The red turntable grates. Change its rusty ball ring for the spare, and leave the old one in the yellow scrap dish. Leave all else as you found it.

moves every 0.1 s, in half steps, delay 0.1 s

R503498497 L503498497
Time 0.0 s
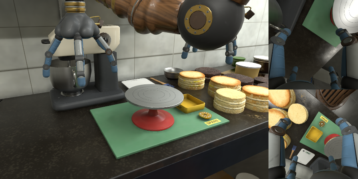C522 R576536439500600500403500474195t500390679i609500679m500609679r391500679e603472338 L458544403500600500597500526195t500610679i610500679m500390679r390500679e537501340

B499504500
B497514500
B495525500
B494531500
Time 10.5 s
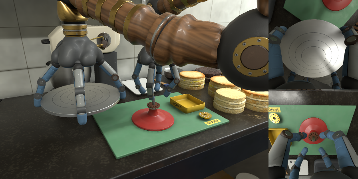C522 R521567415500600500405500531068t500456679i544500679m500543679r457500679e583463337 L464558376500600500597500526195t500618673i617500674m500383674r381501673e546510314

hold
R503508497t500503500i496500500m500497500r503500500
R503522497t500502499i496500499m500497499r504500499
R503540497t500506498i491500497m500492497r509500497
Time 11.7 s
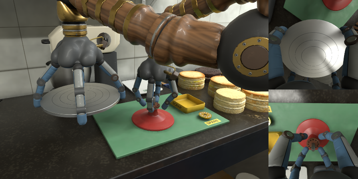C522 R521580415500600500405500530059t500461679i539500679m500539679r461500679e586467344 L464558375500600500597500526195t500618673i617500674m500383673r381501673e546510314

Rt500506500i495500500m500491500r505500500
Rt500506500i495500500m500494500r506500500
Rt500506500i495500500m500499500r505500500
Rt500502499i498500499m500496499r502500499
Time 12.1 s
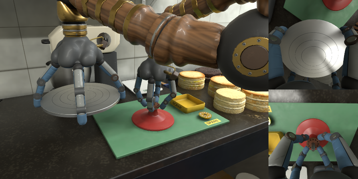C522 R521580415500600500405500531046t500468680i532500679m500534680r467500680e586466344 L464558376500600500597500526195t500618673i617500674m500383673r381501673e546510314

Rt500504497i494500497m500490496r507500496
Rt500507496i489500495m500485494r513500494
Rt500509495i488500494m500483492r515500493
Rt500508497i489500495r514500494
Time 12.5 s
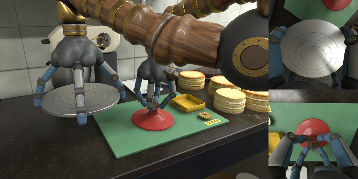C522 R520580415500600500405500531043t500469678i531500678m500532679r468500678e586467344 L464558376500600500597500526195t500618673i617500674m500383673r381501673e546510314

Rt500508497m499484493 Lt499478507m498529509
hold
Rm499485493
hold
R503486497
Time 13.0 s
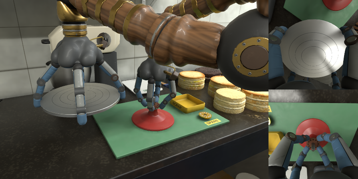C522 R520580415500600500405500531043t500469678i530500677m500532679r468500678e586467344 L464558376500600500597500526195t500617673i617500674m500383673r381501673e546510314

R503474497
R503458497e486482488
R506446497e483478481
R515436505
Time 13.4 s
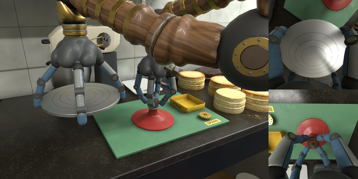C522 R520574415499600500405499531043t500469678i530500677m500531679r468499678e584464339 L464558376500600500597500526195t500617673i617500674m500383673r381501673e546510314

R528438515
R551460535
R574486552
R588506561e511514527 Lt499477507i472503508m498528508
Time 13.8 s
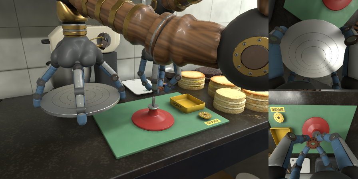C522 R528564420499600500405499530043t500469678i530500677m500531679r468499678e584465336 L464558375500600500597500526195t500617673i617500674m500383673r381501673e546510314

R588516561e511514533
R585524558e517518539
R584528556e519522542
R581530553e522522545
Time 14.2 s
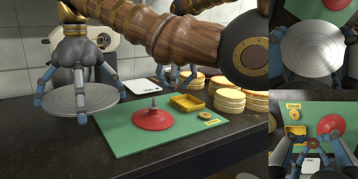C522 R546568434499600500405500530043t500469678i530500677m500531679r468499678e587468343 L464558376500600500597500526195t500617673i617501673m500383673r381500673e546510314

R578538551e525522548
R558546537e523518546 Lt499477507i472502508
R536552522 Lt499477507
R517542509 Lt499477507
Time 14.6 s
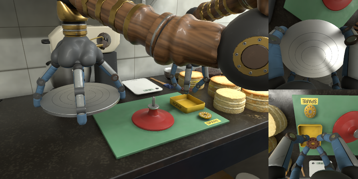C522 R560578444500600499405500530043t500469678i530500677m500531679r468499678e593473351 L464558376500600500597500526195t500617673i617501673m500383673r381500673e546510314

R507526502 Lt499477507
R503510497 Lt499477507
Lt499477507
Ri490501496m499485493r513502494 Lt499477507
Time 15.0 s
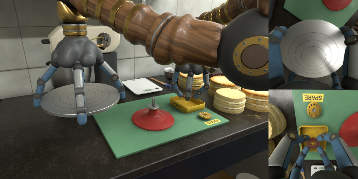C522 R561583445500600500405500530043t500469678i530500677m500531679r468499678e594474353 L464558376500600500597500526195t500617673i617501673m500383673r381500673e546510314

Lt499477507
R504498499 Lt499477507
R503506500 Lt499477507
R503514500 Lt499477507
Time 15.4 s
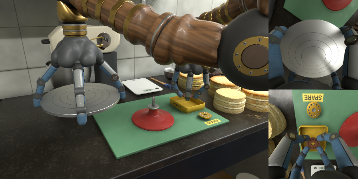C522 R561583445500600500405500531043t500469678i531500678m500531679r468500678e594474353 L464558376500600500597500526195t500617673i617501673m500383673r381500673e546510314

R503526500 Lt499477507
R501532499 Lt499477507i473502508
R503528500 Lt499477507
R503520497t500506497i493501497m499488495r510501496 Lt499477507
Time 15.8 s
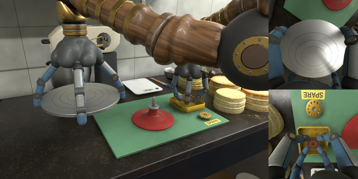C522 R561590445500600500405500530043t500469678i531500678m500531679r468500678e597476357 L464558376500600500597500526195t500617673i617500673m500383673r381500673e546510314

R503510497t500502499i497500499m500496499r503500499 Lt498477507
Rt500499500i501500500m500501500r499500500 Lt498477507
Rt500499500i501500500m500501500r499500500 Lt498477507
Rt500498500i502500500m500502500r499500500 Lt498477507
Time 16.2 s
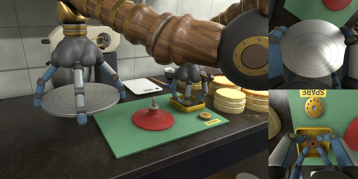C522 R561592446500600500405500531046t500467679i532500678m500533679r466500679e597476358 L464558376500600500597500526195t500617673i617500673m500383673r381500673e546510314

Rt500498500i502500500r498500500 Lt498477507
Rt500497500i503500500m500503500r497500500 Lt498477507i473501508
Rt500497500i503500500r498500500 Lt498476507
Ri503500500m500503499 Lt498476507
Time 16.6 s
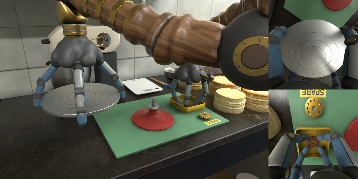C522 R561592445500600500405500531052t500464679i535500678m500536679r463500679e597476358 L464558376500600500597500526195t500617673i617500673m500382673r381500673e546510314

Ri502500501m500502500r499500500 Lt498477507
R504496499t500499500i502500501 Lt498477507i473502508
R504488499 Lt498477507
R503476497 Lt498477507
R503454494e480486483 Lt498477507
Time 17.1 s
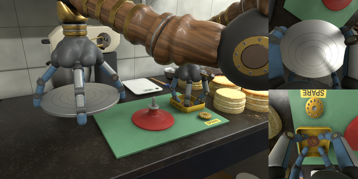C522 R561589446500600500405500530055t500462679i537500679m500538679r463500679e597476356 L464558376500600500597500526195t500617673i617500673m500382673r381500673e546510314

R509438486t500497500i503500500m500503500r497500500e476484468 Lt498477507
R520442457t500494500i506500500m500506500r494500500e483498437 Lt498477507
R535458428e496512412 Lt498477507
R544476409e509520400 Lt498477507i474502508
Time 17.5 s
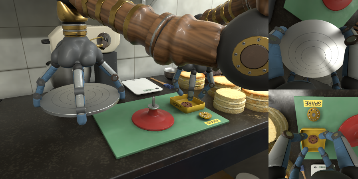C522 R565578437499600500405499531065t500457679i542500679m500542679r458500679e593476341 L464558376500600500597500526195t500617673i617500673m500382673r381500673e546511314

R546492407e517520406 Lt498477507
R539516421e522520432 Lt498476507
R530530443e520516460 Lt498476507
R516532470 Lt498476507
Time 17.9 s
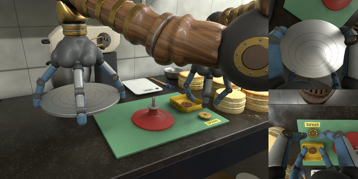C522 R573581420499600501405499531067t500456679i543500679m500544679r457500679e598480323 L464558375500600500597500526195t500617674i617500673m500382673r381500673e546510314

R509526489 Lt498476507
R504514496 Lt498476507
Lt498476507
Lt498476507
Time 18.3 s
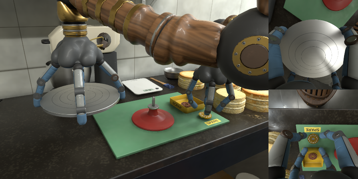C522 R574584420500600500405500531067t500456679i543500679m500544679r457500679e600482323 L464558376500600500597500526195t500617674i617500673m500382673r381500673e546510314

Lt498476507
Lt498476507
Lt498476507
R503502500t500501500i499500500m500499500 Lt498476507
